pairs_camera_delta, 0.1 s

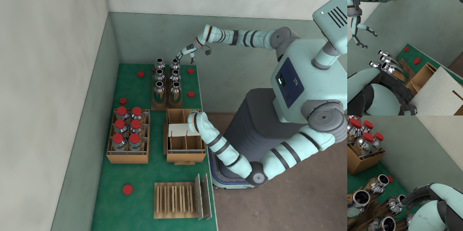R 66 -300 1119, -6 54 84, -100 -1 -6, 60, tips 13 3 105, 20 75 105, 5 76 105. L 94 38 963, -7 53 85, 2 85 -53, 0, tips 12 -32 104, 20 -45 105, 6 -44 105. Base. Camera 1086, 6 -54 -84

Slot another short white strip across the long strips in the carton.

R: position x=+0 y=+0 z=+0 grip=-1 thumb thumb_x=+0 thumb_y=+1 thumb_z=+0 index index_x=+0 index_y=+0 index_z=+0 middle middle_x=+0 middle_y=+0 middle_z=+0 | L: position x=+2 y=+7 z=+12 rotation rx=+2.0 ry=-1.0 rz=+4.2 grip=+1 thumb thumb_x=+0 thumb_y=-5 thumb_z=-1 index index_x=+0 index_y=+2 index_z=+0 middle middle_x=-1 middle_y=+2 middle_z=-1 | base forward=+0 left=+0 turn_left=+0.0
